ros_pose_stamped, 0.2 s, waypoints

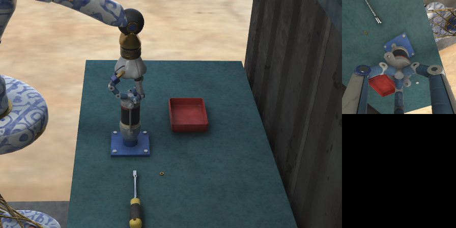R 495 129 177, 0 0 -100, -83 56 0, 14, tips 0 -15 132, 14 8 131, -13 7 131. Base. Camera 1089 -1169 1113, -28 77 -57, 93 36 4
pose: {position: {x: 0.4948, y: 0.1294, z: 0.1768}, orientation: {x: -0.467, y: 0.884, z: 0.000, w: 0.003}}
gripper: {position: 0.0142}
thumb: {thumb_x: 0.0000, thumb_y: -0.0150, thumb_z: 0.1315}
index: {index_x: 0.0135, index_y: 0.0079, index_z: 0.1312}
middle: {middle_x: -0.0126, middle_y: 0.0074, middle_z: 0.1315}
base: {forward: 0.0000, left: 0.0000, turn_left: 0.000}

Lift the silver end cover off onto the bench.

pose: {position: {x: 0.4949, y: 0.1295, z: 0.1923}, orientation: {x: -0.467, y: 0.884, z: 0.000, w: 0.003}}
gripper: {position: 0.0000}
thumb: {thumb_x: 0.0000, thumb_y: -0.0044, thumb_z: 0.1245}
index: {index_x: -0.0014, index_y: -0.0006, index_z: 0.1193}
middle: {middle_x: 0.0024, middle_y: -0.0017, middle_z: 0.1195}
base: {forward: 0.0001, left: 0.0001, turn_left: 0.000}
